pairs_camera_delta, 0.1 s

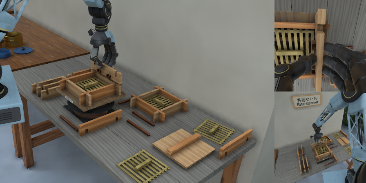R -167 -141 1565, 1 85 52, 75 -35 56, 9, tips 0 -18 175, 30 14 178, 0 14 177, -30 14 178. Base. Camera 847, 6 -88 -46

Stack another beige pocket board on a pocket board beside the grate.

position x=-2 y=+7 z=+2 rotation rx=-0.1 ry=-0.1 rz=+0.0 grip=-9 thumb thumb_x=+0 thumb_y=+13 thumb_z=-5 index index_x=+0 index_y=-8 index_z=-3 middle middle_x=+0 middle_y=-5 middle_z=-2 ring ring_x=+0 ring_y=-6 ring_z=-2 | base forward=+0 left=+0 turn_left=+0.0
